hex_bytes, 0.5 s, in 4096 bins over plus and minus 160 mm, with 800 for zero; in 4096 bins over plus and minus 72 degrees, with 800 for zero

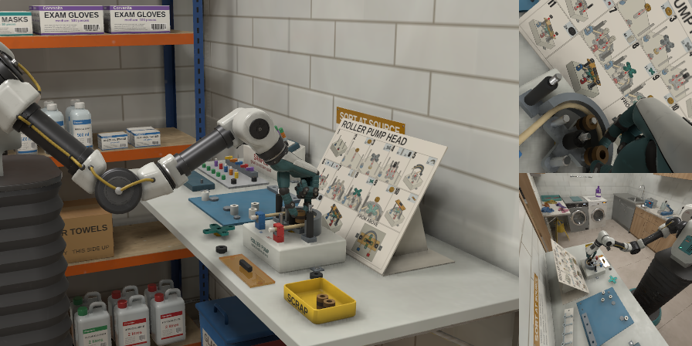R 89 441 1455, 12 98 -17, 82 0 57, 6, tips 15 31 124, 16 62 125, 6 44 70, -10 40 62, -21 40 56. Base. Camera 554, 0 24 97, 100 0 0

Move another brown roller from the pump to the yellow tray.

52E57768080280080EFFF8008008008097F28028028037CA8017FF7DE8018117CD800800800
